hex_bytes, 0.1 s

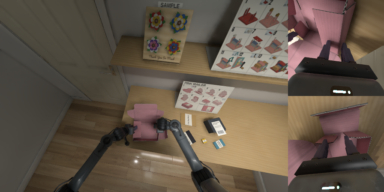R 120 863 135, 0 100 6, 0 6 -100, 53. L -87 860 137, 39 85 36, -92 36 13, 36. Base. Head 0 63. Camera 946, 0 89 45, 100 0 0

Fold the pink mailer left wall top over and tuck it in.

7F98017A18008008007288008008008008008009EC800800800800800
